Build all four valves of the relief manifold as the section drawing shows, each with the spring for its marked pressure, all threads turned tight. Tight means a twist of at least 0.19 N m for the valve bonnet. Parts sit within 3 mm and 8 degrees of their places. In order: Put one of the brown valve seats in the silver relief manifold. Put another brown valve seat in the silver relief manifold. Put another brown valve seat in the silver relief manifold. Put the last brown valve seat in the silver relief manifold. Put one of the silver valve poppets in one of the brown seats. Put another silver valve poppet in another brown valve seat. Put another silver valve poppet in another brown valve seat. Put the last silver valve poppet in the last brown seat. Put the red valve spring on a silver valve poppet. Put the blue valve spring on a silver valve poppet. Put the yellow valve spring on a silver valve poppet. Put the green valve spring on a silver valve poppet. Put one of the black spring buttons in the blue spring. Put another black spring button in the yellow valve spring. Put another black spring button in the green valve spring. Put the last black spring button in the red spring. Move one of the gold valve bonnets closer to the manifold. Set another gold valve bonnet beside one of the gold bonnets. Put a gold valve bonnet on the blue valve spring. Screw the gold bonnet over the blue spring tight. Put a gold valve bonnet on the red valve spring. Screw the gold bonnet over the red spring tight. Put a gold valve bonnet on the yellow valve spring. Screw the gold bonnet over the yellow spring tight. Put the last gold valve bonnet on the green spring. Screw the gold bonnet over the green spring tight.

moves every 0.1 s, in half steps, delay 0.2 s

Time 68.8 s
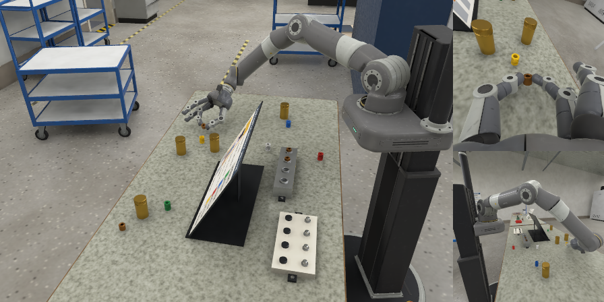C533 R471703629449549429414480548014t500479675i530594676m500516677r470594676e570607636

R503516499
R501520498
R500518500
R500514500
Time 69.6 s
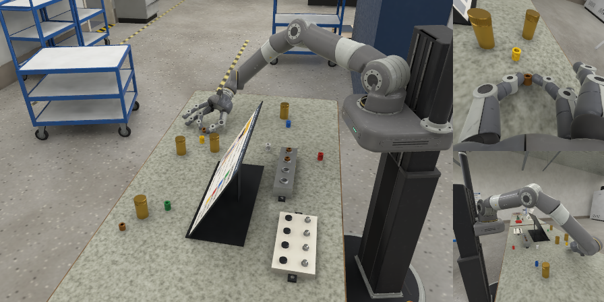C533 R471709629449549429415480548014t500479675i530594676m500516677r470594676e570611636

hold
R501500498
hold
Rt500506498m500492497
Rt500502499m500497499
Rt500499500m500501500
Rt500498500m500502500
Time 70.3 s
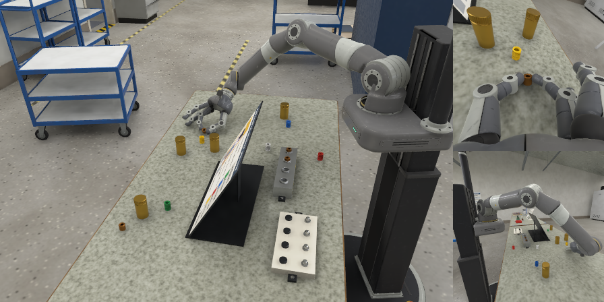C533 R471709629449549430415480548014t500479675i530594676m500516678r470594676e569611636

Rt500496500m500503500
Rt500495500m500504500
Rt500493500i500513493m500508500r500513493
Rt500495500i500517491r500522488
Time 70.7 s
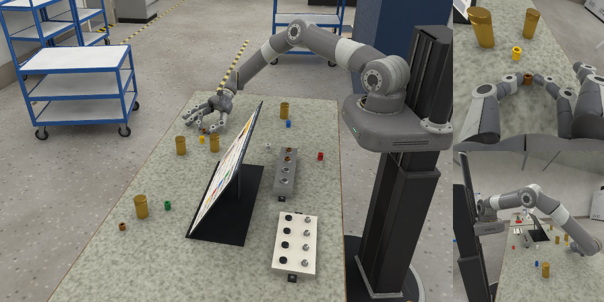C533 R471709629449549430415480548018t500478675i530594676m500518678r470594676e569611636

Ri500522488r500520489
Ri500515490r500514491
R500498500i500512491r500511492
R500486500i500508493r500509493
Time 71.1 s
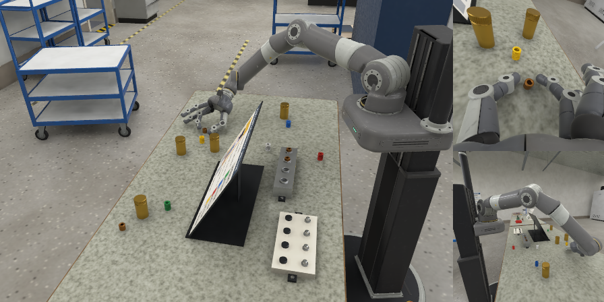C533 R471709629449549430415480548032t500471676i530610668m500526678r470612666e569611636

R500472500i500507495
R501466498506500497500i500504497
R502466497513502489500r500501499
R505470491519504483500r500501499
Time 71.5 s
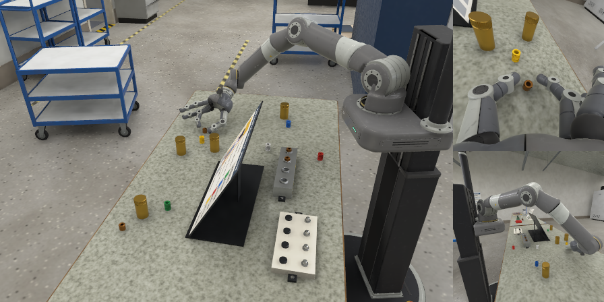C533 R471706629449549430415480548033t500471676i530623658m500527678r470623658e570609636

R507474488525506478500
R509476489529506475500
R507476488529506475500
R507476488529508475500
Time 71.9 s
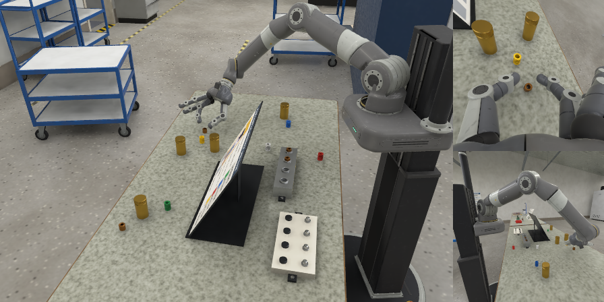C533 R472700627453564439414483548033t500471676i530624657m500527678r470624657e568592629

R506474490529508475500
R503474490527506474500
R499476495527506474500
R491478499527508474500
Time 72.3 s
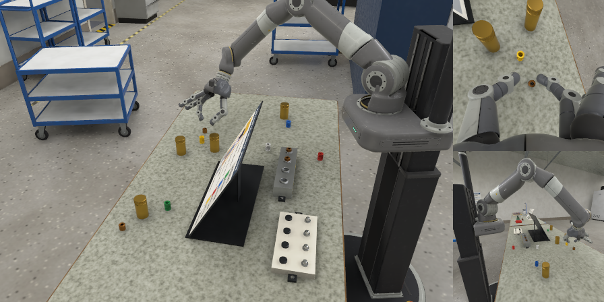C533 R474695625463583457415488551033t500471676i530624657m500527678r470625657e564575614

R485482505527508474500
R482494510527506474500
R482504510527506474500
R484512507525506473500
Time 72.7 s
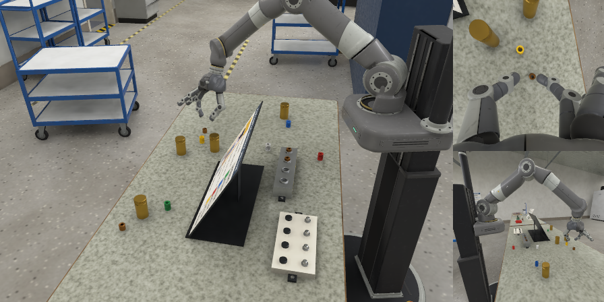C533 R473690626478595477416494554033t500471676i530624657m500527678r470625657e557569598

R487514502523504476500
R493514500516502484500
R497510501511500490500
R499504502508500495500
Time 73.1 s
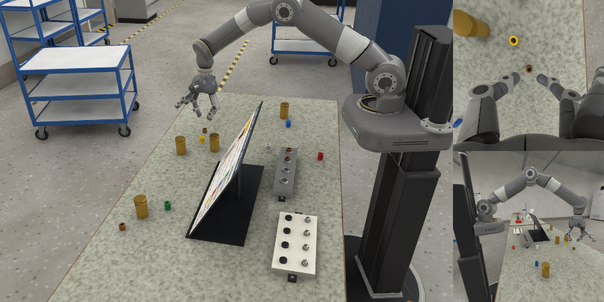C533 R470692628495600495418499557033t500471676i530624657m500527678r470625657e547575586

hold
R501502498500500500500
hold
hold
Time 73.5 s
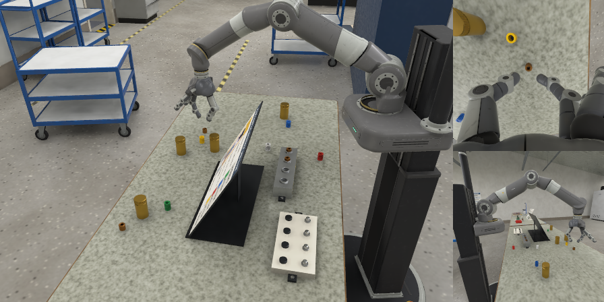C533 R470693628500600500418500558033t500471676i530624657m500527678r470625657e545578583

R502510501
R501522503
R501530505
R500534504
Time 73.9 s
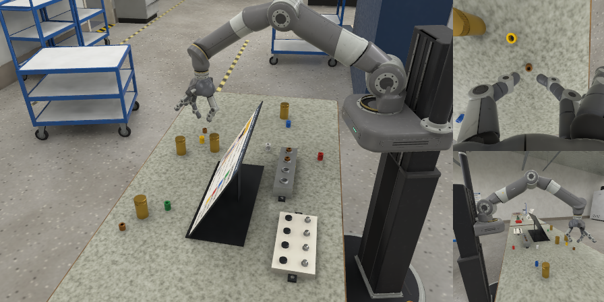C533 R470694628500600500418500558033t500471676i530624657m500527678r470625657e545578583

R502534501
R500532500
R500528500
R500524500
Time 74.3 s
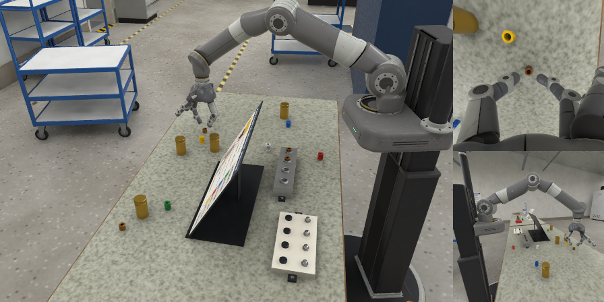C533 R470702629500600500418500558033t500471676i530624657m500527678r470625657e543582585

R500518500
R500514500
R500508500
R500504500
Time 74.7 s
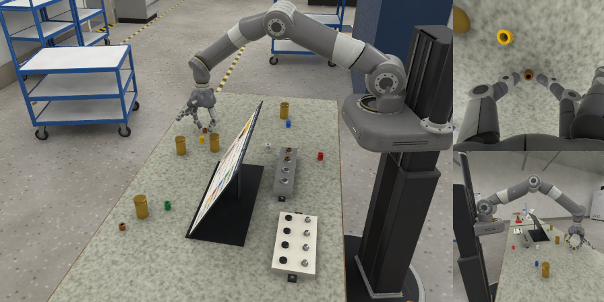C533 R470707629500600500418500558033t500471676i530624657m500527678r470625657e541585585

hold
hold
hold
Rt500504500m500496500
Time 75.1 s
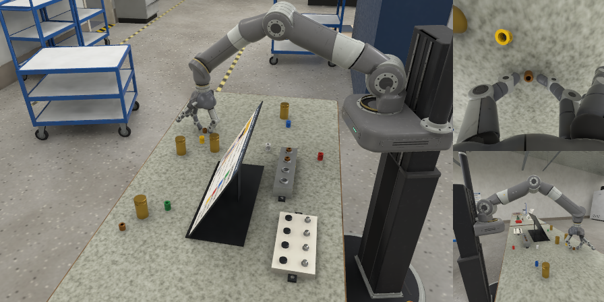C533 R470708629500600500418500558033t500471676i530624657m500527678r470625657e541586586

hold
Rt500504500m500496500
Rt500504500m500496500
Rt500504500m500496500
Rt500504500m500496500
Rt500504500m500496500
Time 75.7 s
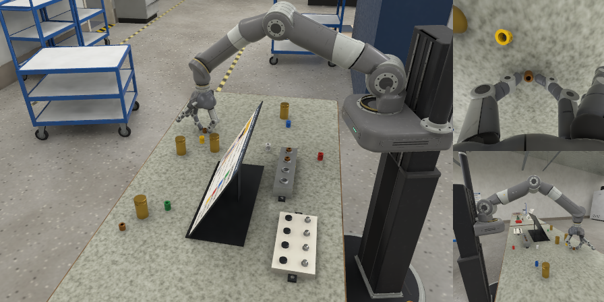C533 R470708629500600500418500558024t500475675i530624657m500522678r470625657e541586585

Rt500504500m500495500
Rt500499500m500499500
Rt500502499i500498501m500495498r500498502
Rt500505498i500493506m500491496r500493506
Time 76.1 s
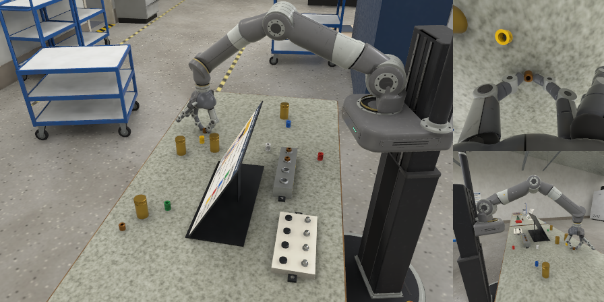C533 R470708629500600500418500558017t500479676i530624657m500519678r470625657e541586585

Rt500507497i500493506m500489495
R503496499i500492506m500490496r500492506
R505488496t500507498i500492506r500492506
R519482488500498500500i500492506r500492506
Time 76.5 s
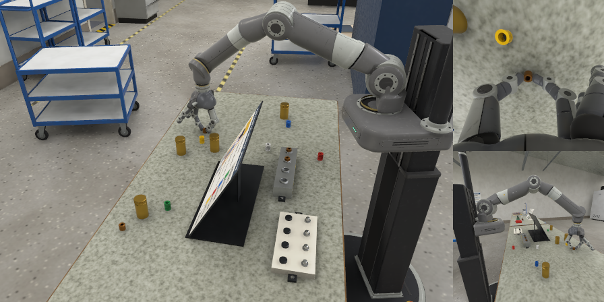C533 R470708629500600500418500558016t500479675i530619661m500517677r470620661e541586585

R539484477500496500500i500492505r500492505
R561482464500492500500i500492505r500492505
R579482453500484500500i500492505r500492505
R591482452499480497500i500492505r500492505
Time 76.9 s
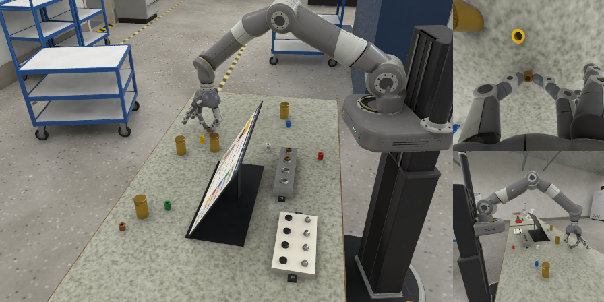C533 R476705625499600500417499556015t500479675i530609669m500517677r470609669e544579584

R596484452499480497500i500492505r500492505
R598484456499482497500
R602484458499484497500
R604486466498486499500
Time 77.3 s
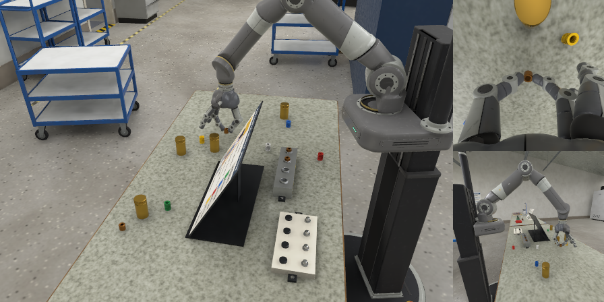C533 R497701615499600500410499543015t500479675i530600675m500517677r470600674e554563579

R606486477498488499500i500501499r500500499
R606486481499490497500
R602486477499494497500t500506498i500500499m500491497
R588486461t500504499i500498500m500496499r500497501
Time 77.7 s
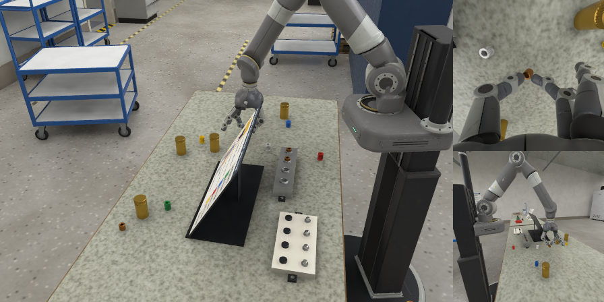C533 R520698608499600500406499533007t500482674i530598675m500512675r470598675e567550577

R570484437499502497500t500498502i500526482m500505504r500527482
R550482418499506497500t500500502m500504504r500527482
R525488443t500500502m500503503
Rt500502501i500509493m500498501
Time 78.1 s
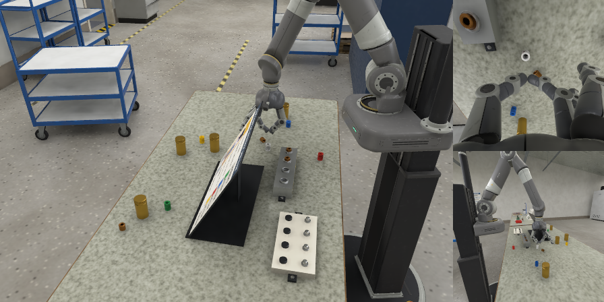C533 R538695597499600500406499533002t500485674i530609669m500510676r470610669e579541573

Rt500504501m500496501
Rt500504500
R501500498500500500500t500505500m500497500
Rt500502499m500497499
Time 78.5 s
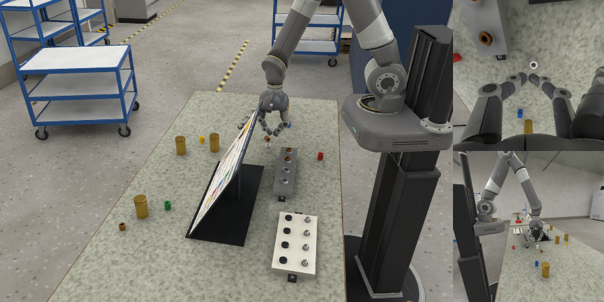C533 R540694593500600500406500534000t500486676i530625657m500509678r470625657e583538569

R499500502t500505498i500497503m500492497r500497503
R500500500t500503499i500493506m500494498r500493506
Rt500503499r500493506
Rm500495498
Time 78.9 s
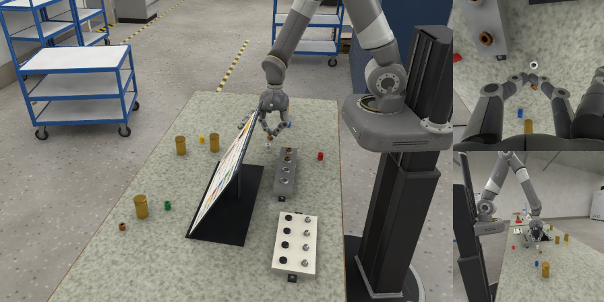C533 R540694593500600500406500534000t500488676i530624658m500508678r470624658e582538569

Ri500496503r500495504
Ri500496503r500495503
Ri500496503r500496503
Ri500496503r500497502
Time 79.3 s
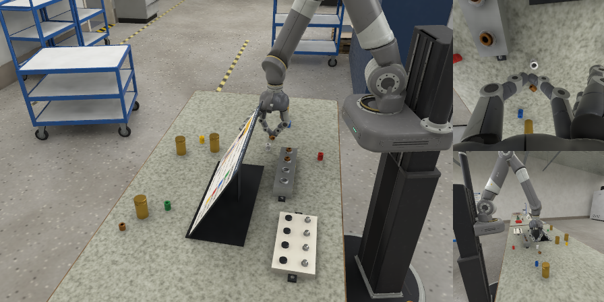C533 R540694592500600500406500534000t500488676i530617663m500508678r470617664e583538569

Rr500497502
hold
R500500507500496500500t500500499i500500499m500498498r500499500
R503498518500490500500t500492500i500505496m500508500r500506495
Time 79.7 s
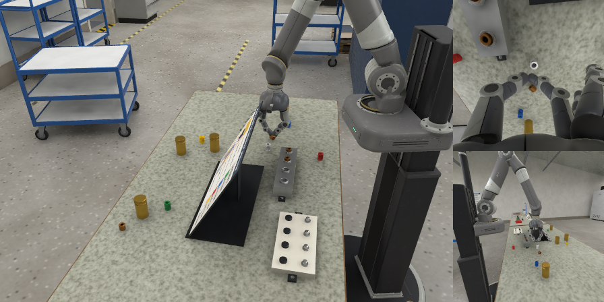C533 R540694592500600500406500534000t500488676i530613666m500508678r470613666e583538569

R505496526500482500500t500485500i500511491m500517500r500512491
R505498531500472500500t500484500i500511491m500519500r500513490
R505500531500466500500i500508494m500514500r500508494
R505500531500466500500t500494500m500506500r500504497
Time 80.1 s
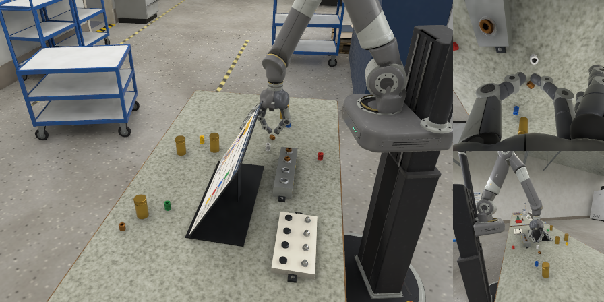C533 R541693596500600500404500527008t500483676i530617663m500514678r470616663e583538571

R504500528500466500500
R505502526500466500500
R505506526500466500500
R504510525500468500500
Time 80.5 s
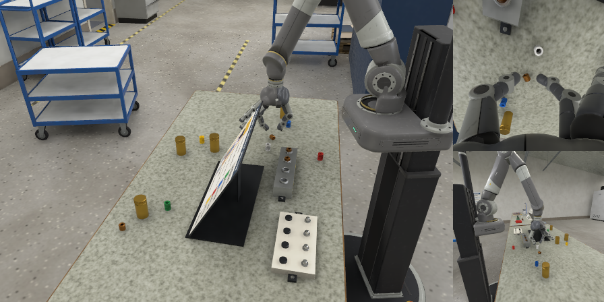C533 R542693603500600500400500497032t500472676i530625657m500526678r470625657e584539576

R504514525500468500500
R504518525500468500500
R505520519500474500500
R503518511502482501500
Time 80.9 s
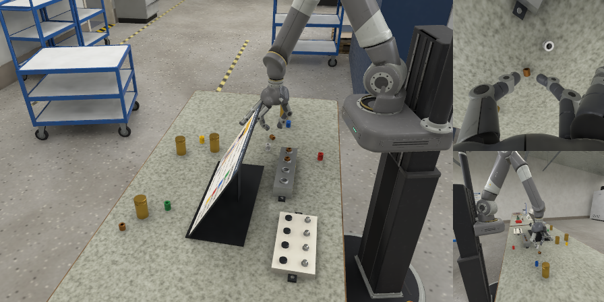C533 R543696609500600499404500471032t500472676i530625657m500526678r470625657e584540582

R500512507502490501500
R501508503
hold
R500502500500500500500
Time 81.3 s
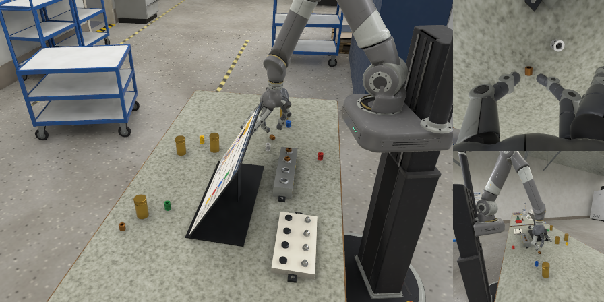C533 R543700611500600500408500460032t500472676i530625657m500526678r470625657e582543587

hold
hold
R500500500
R501510498
R499522497
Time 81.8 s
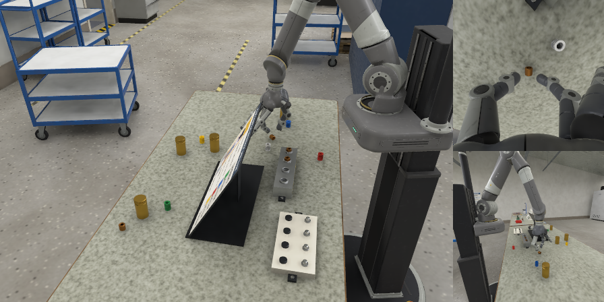C533 R543700612500600500408500460032t500472676i530625657m500526678r470625657e582543587

R498528499
R498530499
R501524498
R500518500
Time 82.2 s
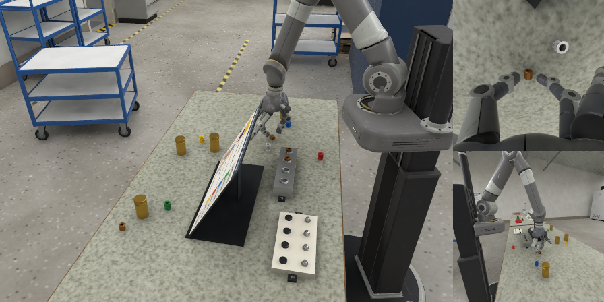C533 R543704611500600500408500460032t500472676i530625657m500526678r470625657e579546589

R500512500
R500508500
R500504500
R500502500
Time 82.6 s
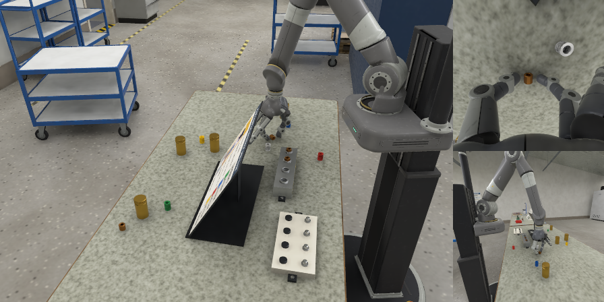C533 R543709611500600500408500460032t500472676i530625657m500526678r470625657e575548591

R500502500
hold
hold
hold
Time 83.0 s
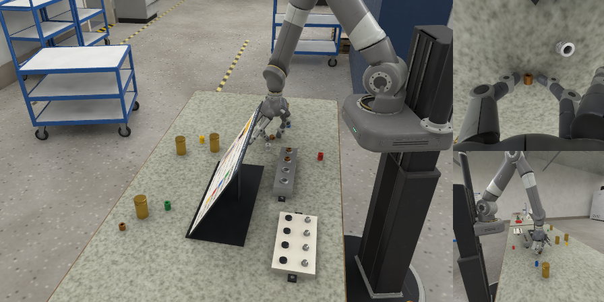C533 R543709611500600500408500460032t500472676i530625657m500526678r470625657e575549591

Rt500505500m500495500
hold
Rt500505500m500495500
Rt500505500m500495500
Rt500505500m500495500
Rt500505500m500495500
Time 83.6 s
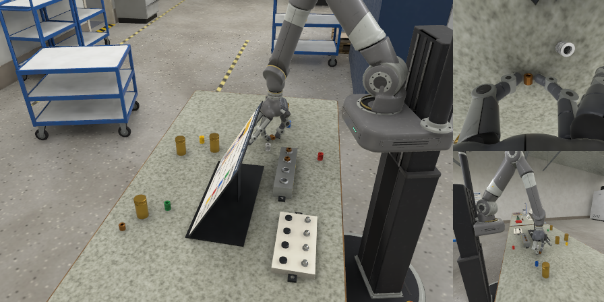C533 R543709611500600500408500460023t500476676i530625657m500522678r470625657e575549591

Rt500505500m500495500
Rt500502499i500499501m500497499
Rt500504498i500497503m500492497r500497502
Rt500507497i500493506m500488495r500493506
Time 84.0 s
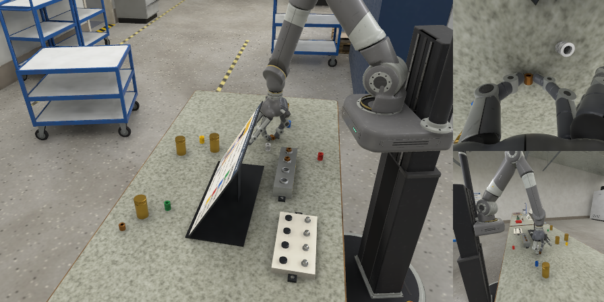C533 R543709611500600500408500460016t500480676i530625657m500519679r470625657e575549591

R500502500i500491507r500492507
Rt500508497i500491507m500488495r500492506
Ri500492506m500488496r500492506
Ri500492505r500492506
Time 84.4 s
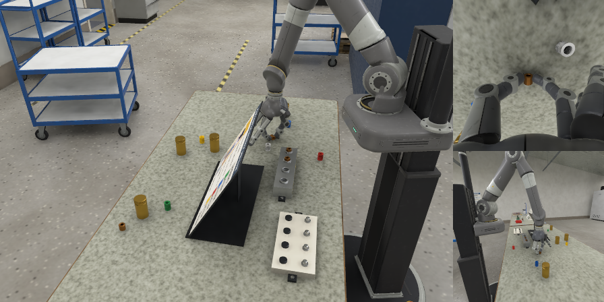C533 R543709611500600500408500460014t500480676i530619662m500517678r470620661e575549591

Ri500492505r500492505
Ri500492505r500492505
Ri500492505r500494504
Ri500492505r500493504
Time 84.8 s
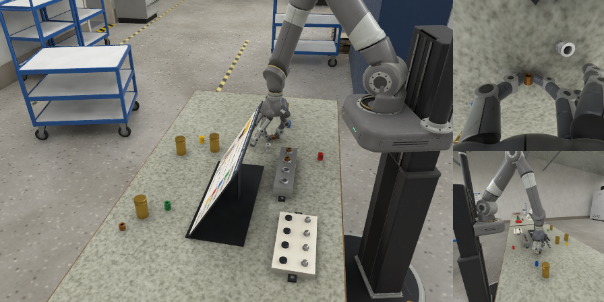C533 R543709611500600500408500460014t500480676i530609669m500517678r470610668e575549591

hold
Ri500496502r500497501
Rr500498501
Rr500497501
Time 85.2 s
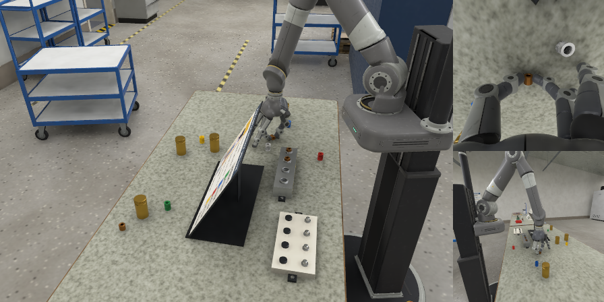C533 R543709611500600500408500460014t500480676i530599675m500517678r470601674e575549591

hold
Ri500498500r500497501
Rr500496501
R500498500
R500494500i500498501
R500488500
R500484500
R500482500
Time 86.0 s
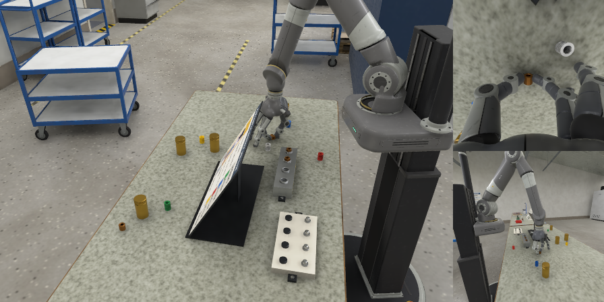C533 R543709611500600500408500460014t500480676i530596676m500517678r470594676e575549591

R500482500
R500484500
R500488500
R500494500
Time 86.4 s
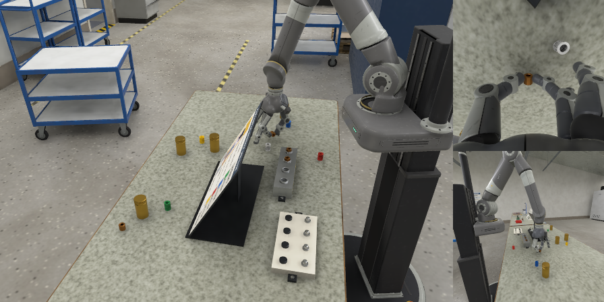C533 R543705611500600500408500460014t500480676i530594677m500517678r470594676e578546589

hold
hold
R499494502489500496500
R501490503476498493500
R501488505469496493500
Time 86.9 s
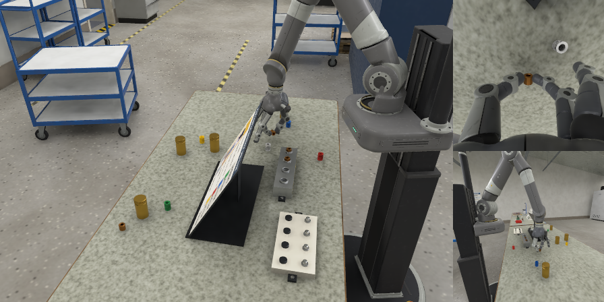C533 R543704611500600500408500460014t500480676i530594677m500517678r470594676e579545589

R499486506466498494500
R498484503466498494500
R498486503467498492500
R500486504466498491500
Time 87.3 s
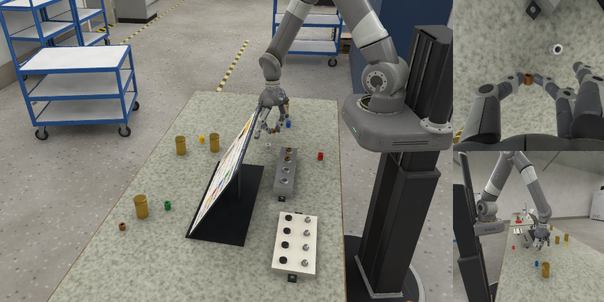C533 R543701612505598480409496459014t500480676i530594677m500517678r470594676e583548600

R498488503465498493500
R498492503466498494500
R498498503466498494500
R500508504465498493500
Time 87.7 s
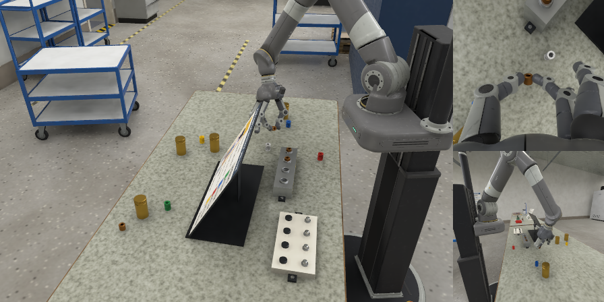C533 R543698612511591459410492458014t500480676i530594677m500517678r470594676e583555611

R500516504466498491500
R500520504467498492500
R499520502467498492500
R500520500467498492500
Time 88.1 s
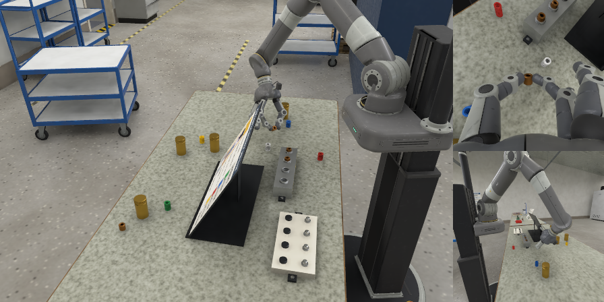C533 R543698612517574435410486459014t500480676i530594677m500517678r470594676e580568623

R499518502469498493500
R499514502477500496500
R500510500483500497500
hold
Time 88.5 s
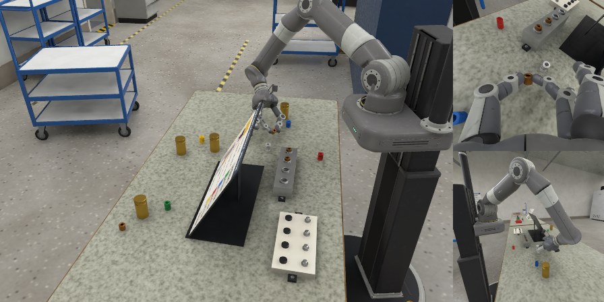C533 R543702612522556420410481462014t500480676i530594677m500517678r470594676e578586633

R501502498
R500500500500500500500
hold
R500502500
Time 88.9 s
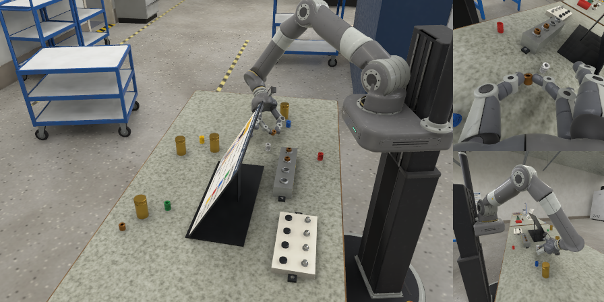C533 R543703612523549416409479463014t500480676i530594677m500517678r470594676e577592635

R501510498
R501518498
R500520500
R500518500
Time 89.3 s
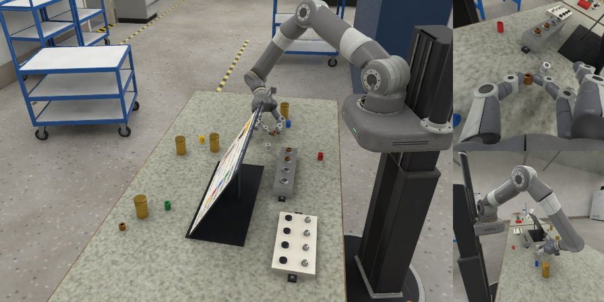C533 R543704612523549416409479463014t500480676i530594677m500517678r470594676e577592636

R501514498
R500510500
R500506500
R500504500
